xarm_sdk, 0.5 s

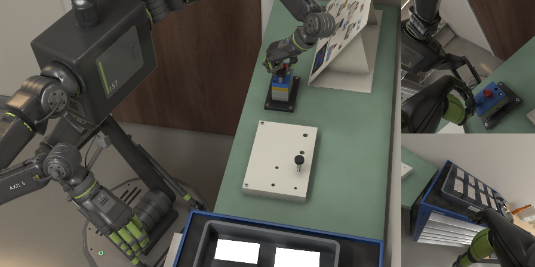R 402 -374 203, 0 0 -100, 100 0 0, 96, tips 15 -12 123, 21 106 124, 4 106 125, -13 107 122, -28 104 102. L 411 319 132, 1 -1 -100, 97 24 1, 16, tips 15 -31 123, 24 -61 125, 6 -64 125, -11 -43 56, -22 -42 51. Base. Camera 1031 -796 1302, -44 51 -74, 82 57 -10
right.set_servo_cartesian([401.9, -374.3, 203.3, -179.9, 0.0, 90.0])
right.set_gripper_position(850)
right.move_thumb(15.0, -12.0, 123.1)
right.move_index(21.1, 105.6, 124.2)
right.move_middle(4.0, 106.3, 125.3)
right.move_ring(-12.5, 106.7, 121.6)
right.move_little(-28.1, 104.4, 102.2)
left.set_servo_cartesian([411.1, 319.5, 131.9, 179.7, 0.4, 103.9])
left.set_gripper_position(144)
left.move_thumb(15.4, -31.4, 123.4)
left.move_index(24.2, -61.0, 124.7)
left.move_middle(6.0, -64.2, 124.5)
left.move_ring(-10.5, -42.9, 56.2)
left.move_little(-22.0, -42.0, 51.1)
base.move(0.0, 0.0, 0.0)

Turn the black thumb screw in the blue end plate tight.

right.set_servo_cartesian([401.4, -374.4, 203.5, -179.9, -0.1, 90.0])
right.move_thumb(14.9, -12.0, 123.1)
left.set_servo_cartesian([410.3, 317.6, 132.2, 179.7, 0.3, 87.9])
left.set_gripper_position(182)
left.move_thumb(15.2, -28.4, 123.8)
left.move_index(23.8, -64.1, 124.6)
left.move_middle(5.5, -67.1, 124.5)
left.move_ring(-10.7, -43.2, 56.1)
left.move_little(-21.4, -41.2, 51.4)
base.move(-0.1, -0.1, 0.0)
